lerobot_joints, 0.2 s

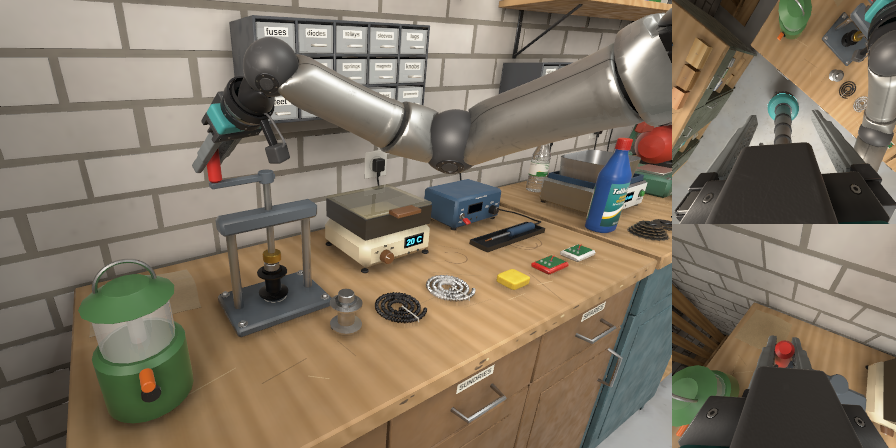R joints 54 34 -35 84 16 -82 46, 626 -307 306, 68 -33 -65, -43 -90 0, 21. L joints 139 0 -116 59 -37 98 -128, 397 -44 525, 0 0 -100, 0 -100 0, 80. Torso joints 421. Camera 265 253 461, 23 -89 -39, -97 -24 0
{"right_j1.pos": 54.4, "right_j2.pos": 33.5, "right_j3.pos": -34.9, "right_j4.pos": 83.7, "right_j5.pos": 16.2, "right_j6.pos": -82.2, "right_j7.pos": 46.3, "right_grip.pos": 26, "left_j1.pos": 138.8, "left_j2.pos": -0.4, "left_j3.pos": -115.9, "left_j4.pos": 59.0, "left_j5.pos": -36.6, "left_j6.pos": 97.8, "left_j7.pos": -128.4, "left_grip.pos": 100, "t1.pos": 420.6}

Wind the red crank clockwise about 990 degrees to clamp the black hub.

{"right_j1.pos": 58.5, "right_j2.pos": 32.8, "right_j3.pos": -34.1, "right_j4.pos": 71.0, "right_j5.pos": 18.4, "right_j6.pos": -73.6, "right_j7.pos": 39.7, "right_grip.pos": 12, "left_j1.pos": 138.5, "left_j2.pos": -0.6, "left_j3.pos": -116.0, "left_j4.pos": 58.4, "left_j5.pos": -36.6, "left_j6.pos": 98.1, "left_j7.pos": -128.8, "left_grip.pos": 100, "t1.pos": 420.5}
